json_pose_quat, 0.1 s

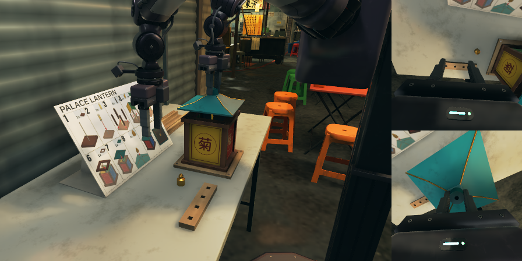R 403 30 1072, 0 0 -100, -26 -97 0, 29. L 433 341 1031, 0 0 -100, 13 -99 0, 50. Base. Camera 17 875 1295, 44 -82 -37, -88 -48 2
{"right": {"position": [0.403, 0.030, 1.072], "rotation": [0.001, 0.992, -0.129, 0.001], "gripper": 0.029}, "left": {"position": [0.433, 0.341, 1.031], "rotation": [0.000, 0.998, 0.065, -0.001], "gripper": 0.050}, "base": [0.000, 0.000, 0.000]}

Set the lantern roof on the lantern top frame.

{"right": {"position": [0.404, 0.029, 1.056], "rotation": [0.000, 0.991, -0.133, 0.002], "gripper": 0.000}}
